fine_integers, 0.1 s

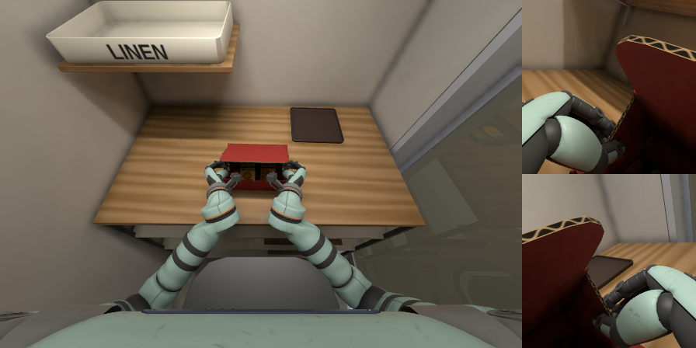R 445 -79 921, 81 36 -46, 41 -91 1, 0, tips 16 38 102, 18 50 105, 2 48 105. L 447 113 919, 80 -38 -46, -43 -90 -1, 0, tips 16 -37 102, 19 -49 105, 4 -48 104. Base. Head 0 52. Camera 111 1 1390, 54 0 -84, 0 -100 0
44468,-7913,92079,-24605,-5425,-14974,0,1627,3768,10193,1825,4993,10516,243,4824,10460,44712,11328,91887,24502,-5569,14903,0,1596,-3690,10210,1913,-4889,10537,445,-4761,10448,0,0,0,4,9076

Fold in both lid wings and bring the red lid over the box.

44518,-7835,91797,-24564,-5468,-14795,0,1835,6393,8585,1672,2934,9531,356,3910,9999,44785,11259,91798,24469,-5654,14766,0,1824,-6203,8701,1614,-2826,9453,364,-3891,9946,8,-10,-2,8,9075
